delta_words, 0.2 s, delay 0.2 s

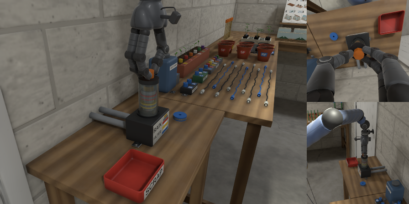R -8 187 614, -1 100 0, -64 0 -77, 22, tips 0 -23 176, 15 22 177, -15 22 177. Camera 398, 1 42 91, 100 -2 0

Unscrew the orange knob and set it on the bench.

R left 2 up 1 ccw 46 close 15t500509497i500494498m500493498
